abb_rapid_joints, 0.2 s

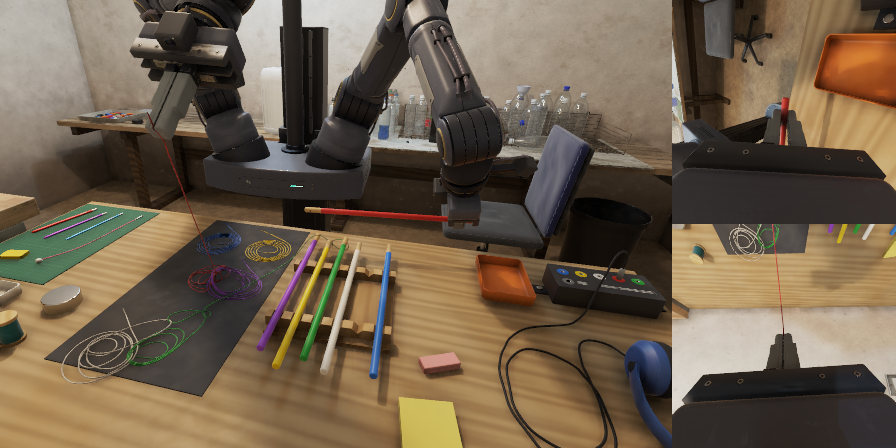R joints -25 59 26 48 -76 62 -125, 708 69 288, 73 -5 -68, 1 100 -6, 1. L joints 11 47 -18 70 -25 89 77, 421 443 83, -58 14 -80, 81 5 -58, 9. Torso joints 537. Camera 1067 322 368, -89 -15 -44, -18 98 2
T_ROB_R: MoveAbsJ [-24.6,59.3,25.8,48.4,-76.3,61.8,-124.8], vmax, fine, tool0;
T_ROB_R: g_MoveTo 0.5;
T_ROB_L: MoveAbsJ [10.8,47.1,-18.3,70.1,-25.1,88.7,76.9], vmax, fine, tool0;
T_ROB_L: g_MoveTo 9.0;
Set_torso [536.6];

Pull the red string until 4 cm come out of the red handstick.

T_ROB_R: MoveAbsJ [-24.6,59.2,25.8,48.6,-76.3,61.7,-124.7], vmax, fine, tool0;
T_ROB_R: g_MoveTo 0.0;
T_ROB_L: g_MoveTo 6.1;
